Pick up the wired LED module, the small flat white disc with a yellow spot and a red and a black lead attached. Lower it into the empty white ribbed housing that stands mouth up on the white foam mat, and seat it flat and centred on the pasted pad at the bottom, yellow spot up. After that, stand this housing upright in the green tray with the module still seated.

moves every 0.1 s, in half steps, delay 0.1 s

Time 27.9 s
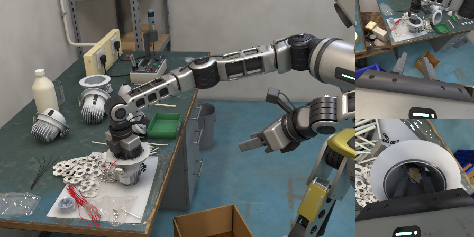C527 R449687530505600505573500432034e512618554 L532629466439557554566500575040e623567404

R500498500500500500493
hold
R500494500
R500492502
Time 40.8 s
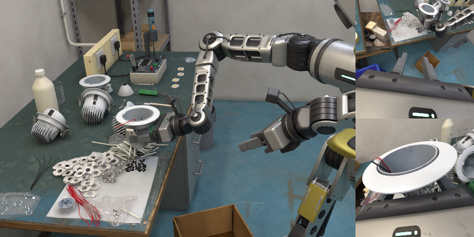C527 R457663553405523522522500597091e529610601 L532629466439557554566500575040e623567404

R539500597500498500500
R534500601
R528500604
R524502603
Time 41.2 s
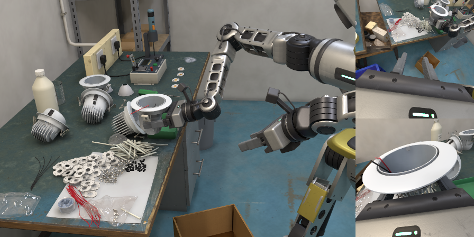C527 R466663575405523520521500598091e548609618 L532629466439557554566500575040e623567404

R520502604
R515502606502498502500
R512502603
R511504595500500500500
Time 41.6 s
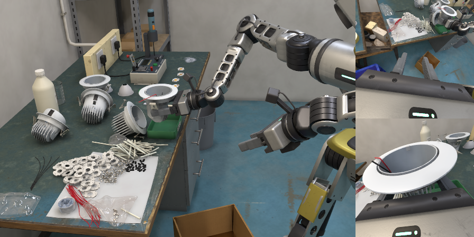C527 R470664598404522519520500598091e565605625 L532629466439557554566500575040e623567404

R509502572
R506500550
R504500525
hold
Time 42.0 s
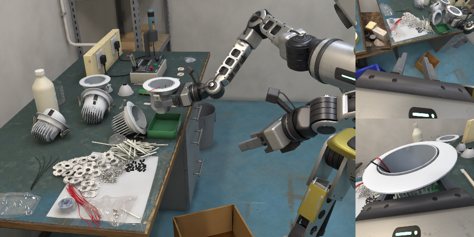C527 R471665612405522520520500598091e571603626 L532629466439557554566500575040e623567404

hold
hold
hold
hold
R498516500
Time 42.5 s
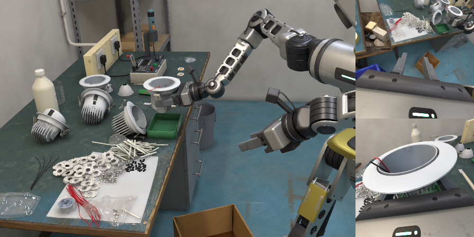C527 R471665612405523520520500598091e571603626 L532629466439557554566500575040e623567404

R496536501
R494554501e446510485
R496564501e429506476
R500564500e427508472
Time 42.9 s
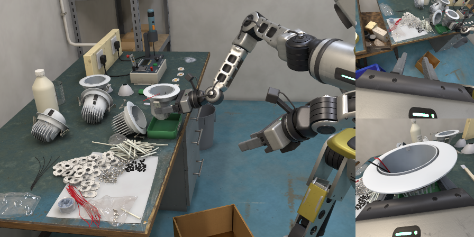C527 R470676613404522519520500598091e559605623 L532629466439557554566500575040e623567404

R500554500e438512472
R500536500e457510479
R502522500e474508486
R502514500
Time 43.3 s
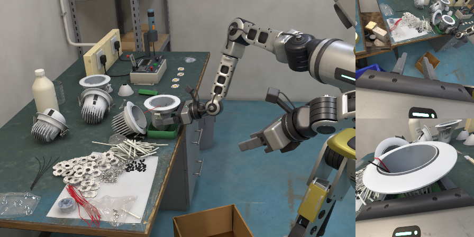C527 R470685613405522519520500598091e549607618 L532629466439557554566500575040e623567404

R500510500
hold
hold
R500500500500498500514
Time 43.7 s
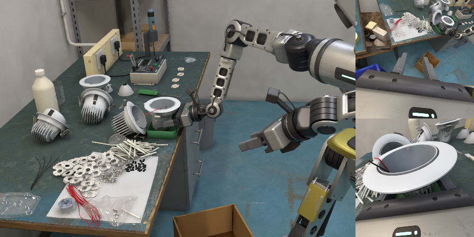C527 R470686613405522520520500598091e548608617 L532629466439557554566500575040e623567404

hold
R502500500
R504498499
R519494495e504488503 Le500500502
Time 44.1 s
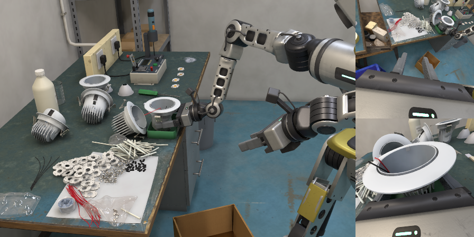C527 R470686613404522519519500598105e548608618 L532629466439557554566500575040e623567404

R538490492e509484506
R552488492e517482507
R556484489
R569484487
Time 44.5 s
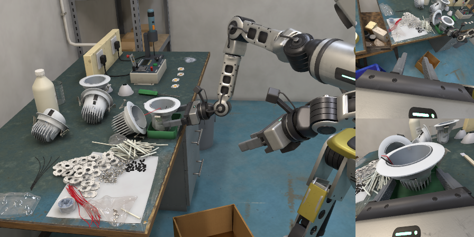C527 R481684611404522519519500598105e551604619 L532629466439557554566500575040e623567404

R577480484500500498500
R575468486499500494500e533458511
R564456490496500485500e551436512
R537436496495502471500
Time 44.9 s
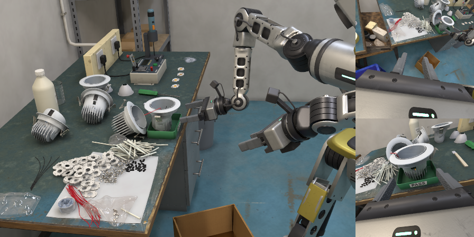C527 R497677608406528519520500598105e559594622 L532629466439557554566500575040e623567404

R512418500491502458500
R502410498489498454500
R501414496491496456500
R499434496494498465500
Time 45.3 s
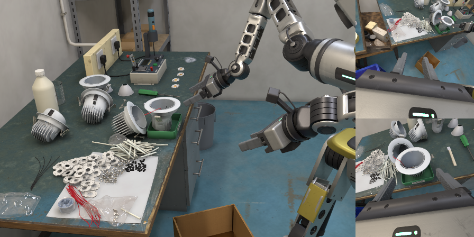C527 R499661608418555517520500598105e576573620 L532629466439557554566500575040e623567404

R497456495494500477500e509430447
R498478498496500489500
hold
hold
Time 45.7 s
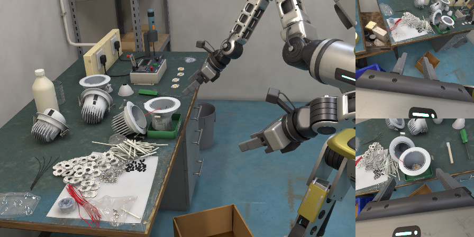C527 R499652607427567515520500598105e579556608 L532629466439557554566500575040e623567404

hold
hold
hold
hold
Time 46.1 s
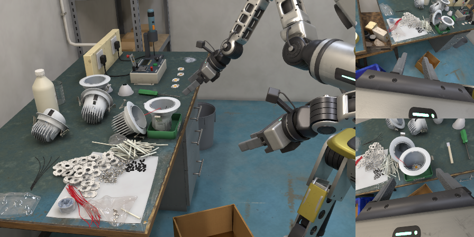C527 R499652607427567515520500598105e579556608 L532629466439557554566500575040e623567404

hold
hold
hold
hold
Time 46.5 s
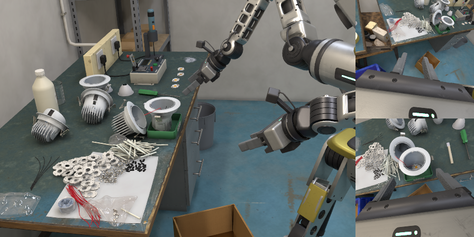C527 R499652607427567515520500598105e579556608 L532629466439557554566500575040e623567404

done
